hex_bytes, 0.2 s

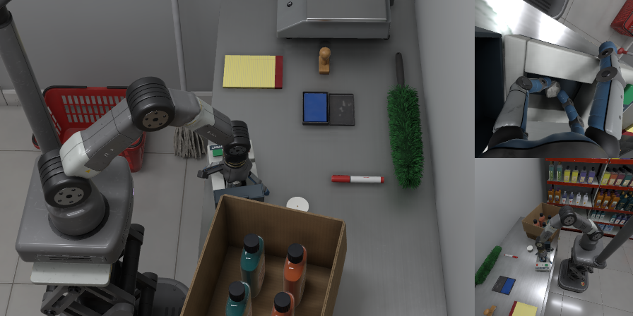R -80 1725 1112, -5 99 11, 38 -8 92, 17, tips 0 -15 122, 83 0 118, 0 16 122, -87 0 116. Camera 1757, -4 82 57, 100 4 0

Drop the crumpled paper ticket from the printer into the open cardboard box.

81181271D800800800FBB8008008007E480081B800800800835800817
